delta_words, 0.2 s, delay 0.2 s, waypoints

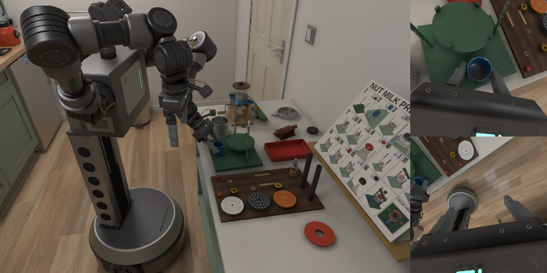R -80 425 655, 0 100 0, -15 0 -99, 110. L 42 716 970, 63 74 -22, -33 0 -94, 53. Base. Camera 768, -1 56 83, 100 2 0

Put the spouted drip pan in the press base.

R right 0 L up 5 tipaway 0 open 9
